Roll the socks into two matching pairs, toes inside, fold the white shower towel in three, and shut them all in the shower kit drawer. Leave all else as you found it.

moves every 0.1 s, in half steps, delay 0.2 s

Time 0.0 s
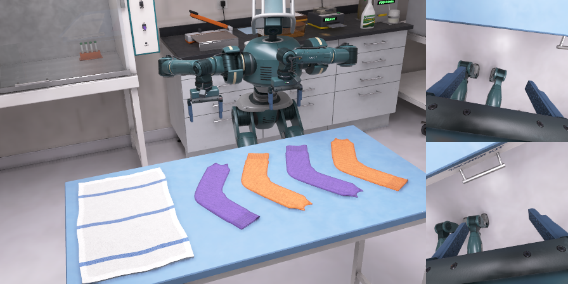C527 R485679658500600501402501482110e444639719 L566676673499600500402500483110e636632700

hold
R500496500 L500496500
R500484500e500484500 L500484500e500484500
R500468500e500468500 L500468500e500468500
R500456500e500458500 L500456500e500456500
R500448500e502454499 L500448500e498454501
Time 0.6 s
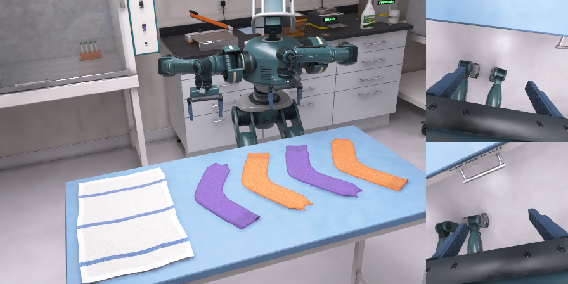C527 R485675658500600501402501482110e444636719 L566673673499600500402500483110e636629700

R500452500e502456499 L500450500e498456501
R500458500e500460500 L500458500e500460500
R500462500e500460500 L500462500e500460500
R500462500e500462500 L500464500e500462500
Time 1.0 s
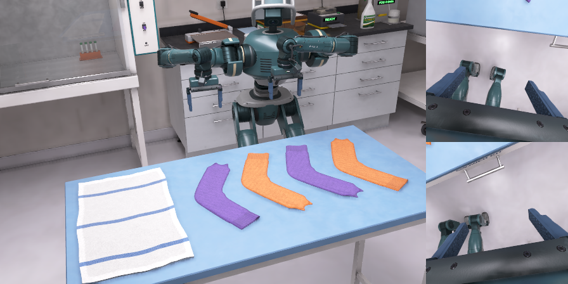C527 R485665658500600501402501482110e444627719 L566662673500600500402500483110e636619700

R500462500e500464500 L500464500e500462500
R500464500e500462500 L500464500e502462499
R500460500e500458500 L500460500e502458499
R500464500e498458501 L500462500e502460499
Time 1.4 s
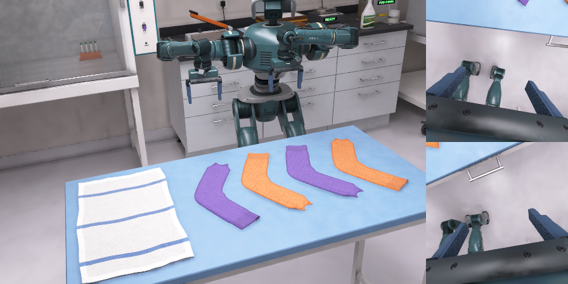C527 R485657658500600501402501482110e444619719 L566654673499600500402500483110e636611700

R500476500e499466503 L500474500e502468499
R500490500
hold
hold
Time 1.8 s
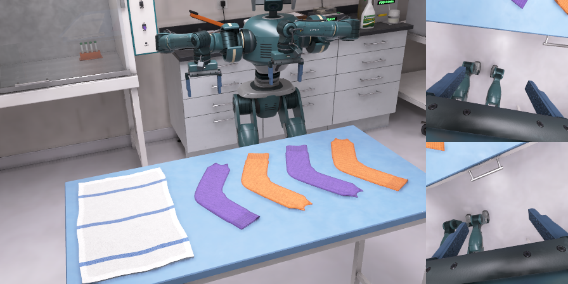C527 R485652658500600501402501482110e444612719 L566649673500600500402500483110e636605700

hold
hold
B501500500
B506497502
B516493504
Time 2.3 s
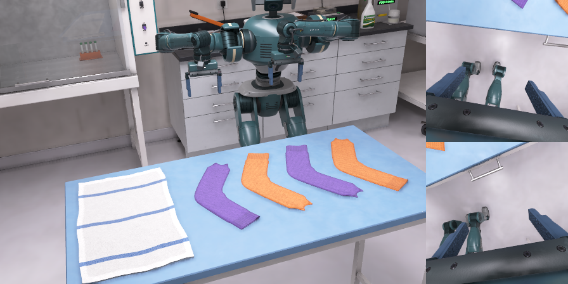C527 R485651658500600501402501482110e444612719 L566649673499600500402500483110e636605700

B528489507
B538485509
B547481512
B553478514
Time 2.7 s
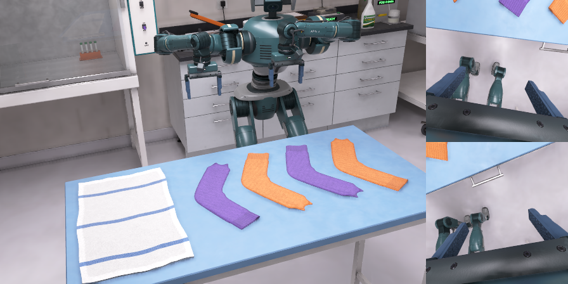C527 R485651643500600500402500480110e442612706 L566649659499600500402499480110e635605690

B558477515
B561476515
B562475516
B560476516
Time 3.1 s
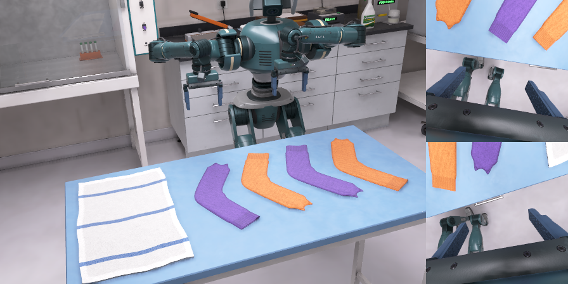C527 R485651613500600501403501476110e440612675 L565649633499600500403499476110e633605668

B557477515
B552479513
B545482511
B536486509
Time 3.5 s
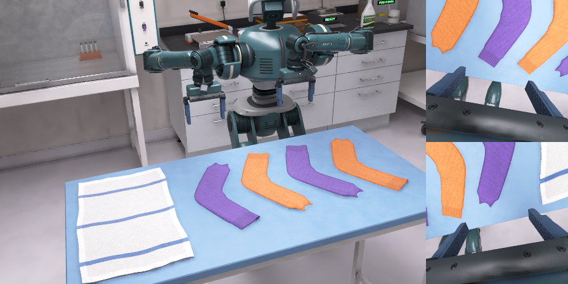C527 R487652584500600501404501471110e440612643 L566649608499600500404500472110e633605645

B526490507
B515494504
hold
hold
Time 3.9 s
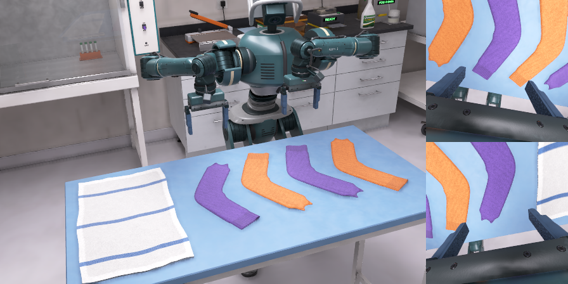C527 R488652573500600501405501470110e440612628 L567649597499600500405500470110e633605634

hold
hold
hold
hold
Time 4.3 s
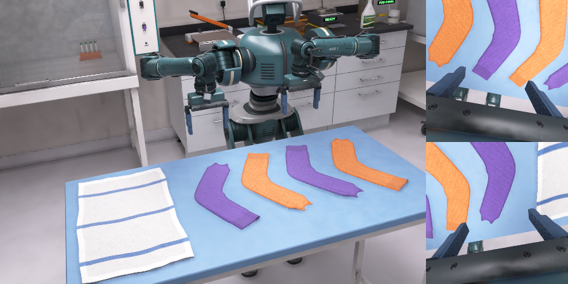C527 R488651573500600501405501470110e440612628 L567649598499600500404500470110e633605634

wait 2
L496500500499500503500
L487498499499500507500
L474496501498500514500
L464494503497500519500
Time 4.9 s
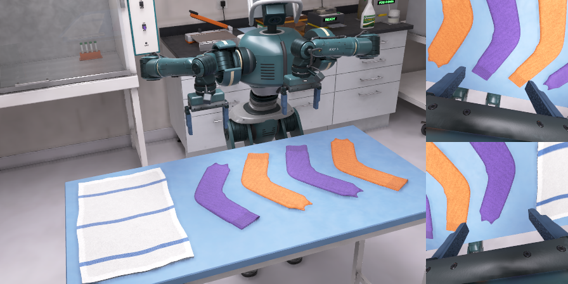C527 R488651573500600501405501470110e440612628 L566649598497600500405497470110e633605634

L453488504496500526500
L444482503495500533500
L436474505493500538500
L428462506494500545500
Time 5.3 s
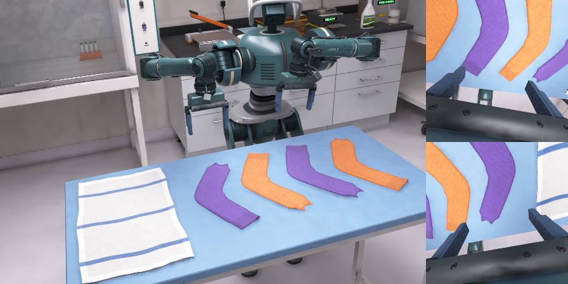C527 R488651573500600501405501470110e440612628 L558647598482598497406482471110e634608633

L423448509494498551500
L421432510496496559500
L425418510498494563500
L436418498498488563500e510550498
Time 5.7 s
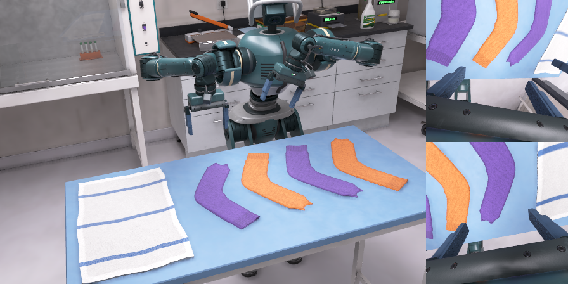C527 R488651573500600501405501470110e440612628 L542637600450586493418450471110e636614633

L450446472498474554500e505552498
L465492448500462539500e501550497
L474526437502458530500
L476538443501460526500
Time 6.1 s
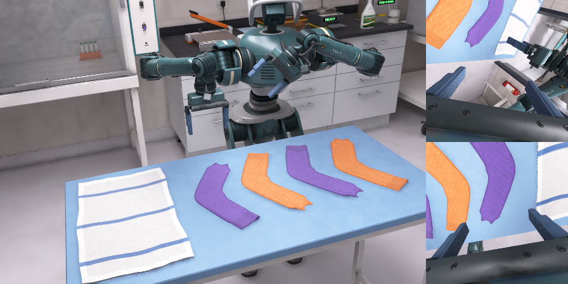C527 R488651573500600501405501470110e440612628 L530624595421557479453421461110e637624632

L478538451500464529500
L476534462501470530500
L471530476500478535500e495550504
L467526491499484538500e496546506
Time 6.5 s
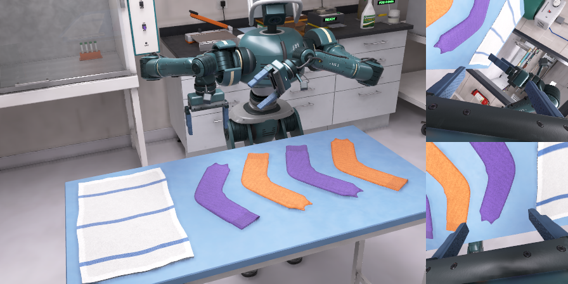C527 R488651573500600501405501470110e440612628 L524632584419540458482414451110e636634632

L466518507498492538500e494546507
L464498517484502533500e494534505
L460470518459514525500e487516499
L455444522432522515500e482502495
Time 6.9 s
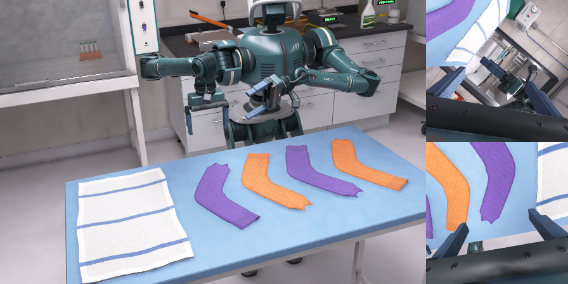C527 R488651573500600501405501470110e440612628 L518635584414519452507412452110e635643634

L454440534417526507500e479492492
L456452553411530498500
L457474570413534493500
L459496580414538489500e479484492
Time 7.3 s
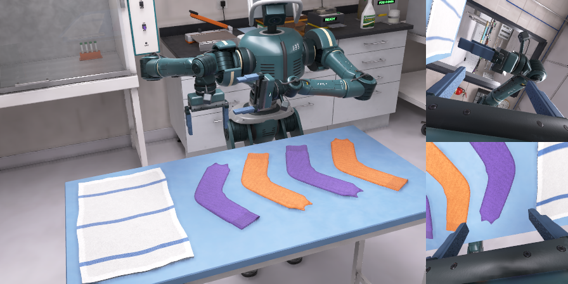C527 R488651573500600501405501470110e440612628 L508624592406488469511401506110e631641632

L464518586409542484500e477486493
L472536588401544479500e474480492
L483550583395548477500e472474491
L495566572394550475500e472470491
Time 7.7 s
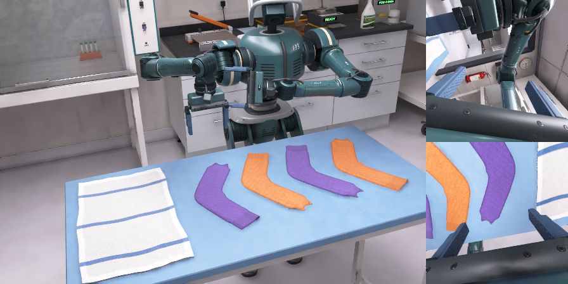C527 R488651573500600501405501470110e440612628 L500627610401491507512425565110e626638630

L509580558398552474500e474464492
L521590541406552472500e475466494
L533594525414552471500e473470495
L545590506424552468500e477472497
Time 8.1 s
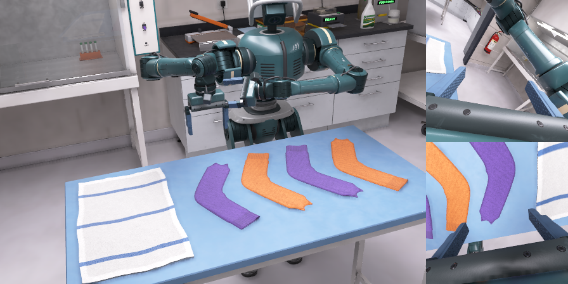C527 R488651573500600501405501470110e440612628 L501643623411527537534484593110e621632629

L554584493431550468500e477474497
L560576482439548466500e479476497
L565566473447546465500e479478498
L566556466455542463500e478482499
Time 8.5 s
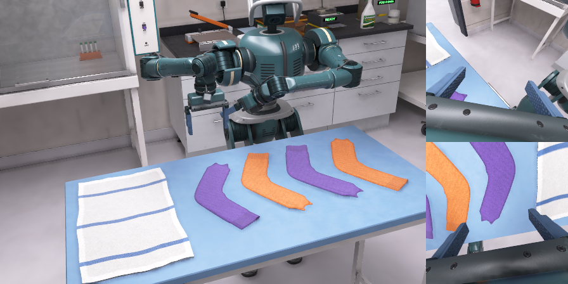C527 R488651573500600501405501470110e440612628 L510659623434562542563515577110e616627628

L565542464462536465500e478480499
L562532463467532467500e487482501
L557522465473528470500e487482501
L551514468479524472500e487488501
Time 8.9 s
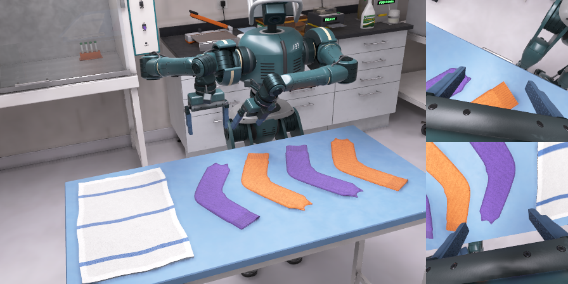C527 R488652573500600501405501470110e440612628 L524670615465588533586516549110e612623628

L545510473483520477500e489490500
L536504477487516482500e494492501
L527504483491512484500e492492501
L517500488493508490500e491496500
